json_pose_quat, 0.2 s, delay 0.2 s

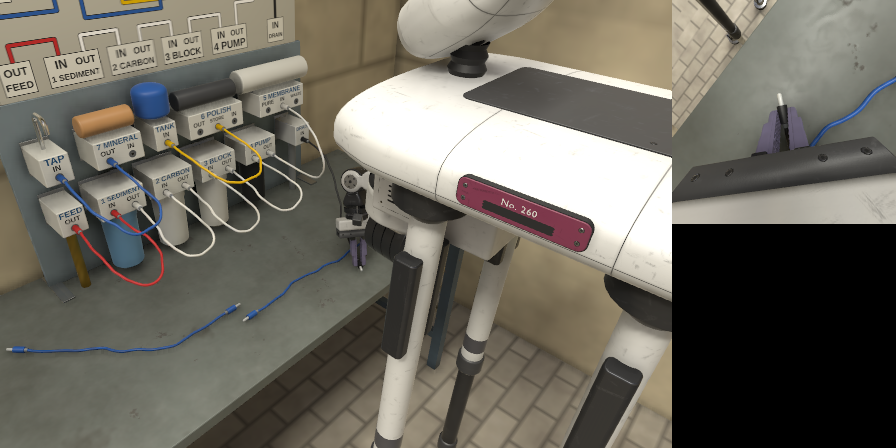R 510 -236 15, -30 22 -93, 59 81 0, 12. Base. Camera -154 637 855, 54 -63 -55, -74 -67 3
{"arm": {"position": [0.510, -0.236, 0.015], "rotation": [0.180, -0.305, -0.933, -0.059], "gripper": 0.012}, "base": [0.000, 0.000, 0.000]}

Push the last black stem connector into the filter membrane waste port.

{"arm": {"position": [0.524, -0.250, 0.060], "rotation": [0.181, -0.356, -0.914, -0.071], "gripper": 0.000}}
